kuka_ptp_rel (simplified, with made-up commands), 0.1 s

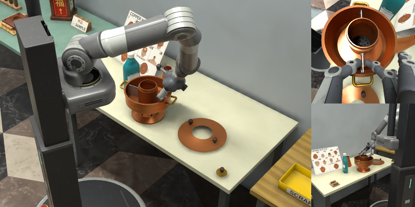R joints 33 63 39 115 -30 32 -31, 456 132 152, -21 44 -88, 82 56 8, 7, tips 0 -17 175, 30 104 172, 0 14 178, -30 96 175. Torso joints 851. Base. Camera -274 -1460 1546, 31 71 -64, 92 -40 0

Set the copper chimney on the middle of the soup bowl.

PTP_REL {A1 0.24, A2 -1.57, A3 0.76, A4 0.65, A5 0.52, A6 0.82, A7 0.33}
GRIP(11.3)
SET_thumb({thumb_x 0.0, thumb_y -3.1, thumb_z 0.6})
SET_index({index_x 0.0, index_y 4.2, index_z -3.4})
SET_middle({middle_x 0.0, middle_y 2.0, middle_z 0.0})
SET_ring({ring_x 0.0, ring_y 5.7, ring_z -3.6})
